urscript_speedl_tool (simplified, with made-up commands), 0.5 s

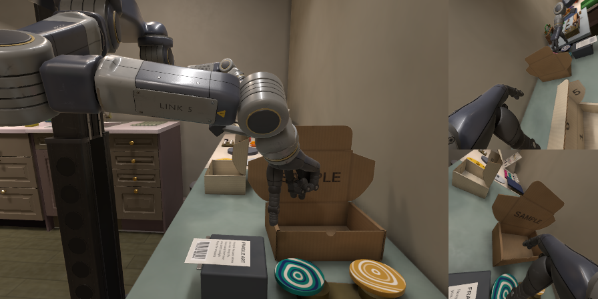R 120 208 452, 7 100 6, 59 -9 80, 96, tips 15 -12 123, 23 104 125, 6 106 125, -10 40 66, -21 39 59. L 116 54 1012, 20 97 -16, -59 25 77, 96, tips 15 12 123, 23 -105 125, 6 -106 126, -10 -40 66, -22 -39 60. Base. Camera 357, 0 21 98, 100 1 0

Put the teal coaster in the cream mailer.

right: speedl(in_tool([-0.071, -0.053, 0.112, 0.17, 0.05, -0.07]), a=5)
right: rq_move(0)
right: set_thumb([0.000, 0.000, 0.000])
right: set_index([0.000, 0.000, 0.000])
right: set_middle([0.000, 0.000, 0.000])
right: set_ring([0.000, 0.000, 0.000])
right: set_little([0.000, 0.000, 0.000])
left: speedl(in_tool([0.000, 0.000, 0.000, 0.00, 0.00, 0.00]), a=5)
left: rq_move(0)
left: set_thumb([0.000, 0.000, 0.000])
left: set_index([0.000, 0.000, 0.000])
left: set_middle([0.000, 0.000, 0.000])
left: set_ring([0.000, 0.000, 0.000])
left: set_little([0.000, 0.000, 0.000])
set_base([0.000, 0.000, 0.000])
